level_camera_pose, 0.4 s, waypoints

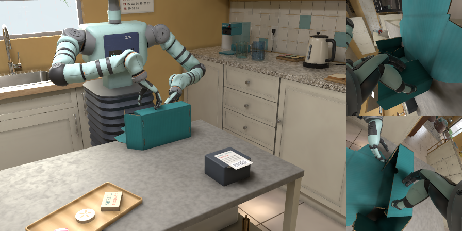R -119 431 1315, -22 97 -1, 97 22 3, 54, tips 13 6 105, 18 73 105, 3 73 105. L -7 530 1443, 39 65 -65, 86 0 52, 53, tips 12 -6 105, 17 -72 106, 3 -71 105. Base. Camera 605, -1 34 94, 100 3 0
R470608579478597499597522503054t500500500i500500500m500500500 L498632611539565435586500552053t500500500i500500500m500500500 B500500500

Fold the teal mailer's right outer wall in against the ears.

R470611578474597500596526503064i499507499m501511502 L503636603542559431585500552054t500499500m499497501
